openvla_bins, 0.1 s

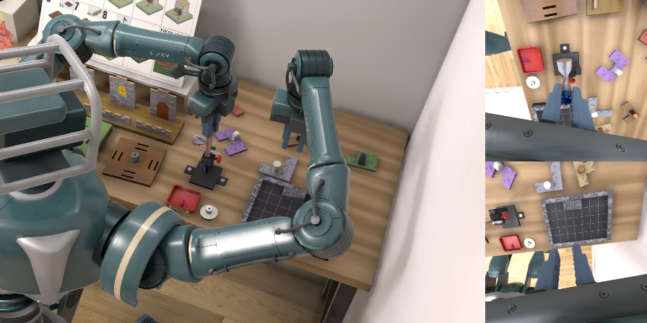R 103 -36 1361, -10 64 76, 97 24 -7, 20. L -70 -71 1463, -10 65 76, 60 -57 57, 14. Base. Camera 1234, 10 -64 -76

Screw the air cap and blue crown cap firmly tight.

128 128 128 128 128 128 46 128 128 128 124 156 161 17 128 128 128
